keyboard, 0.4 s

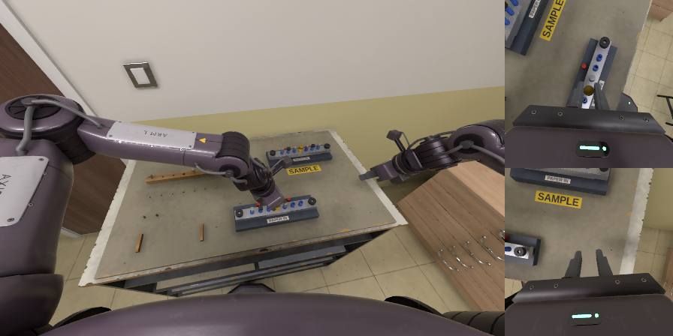R 407 476 366, -18 91 38, 91 0 42, 27. L 87 489 283, 45 87 21, 42 0 -91, 18. Base. Head -2 50. Camera 623, 0 77 64, 100 0 0

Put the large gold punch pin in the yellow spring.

L> d1 f9 x18
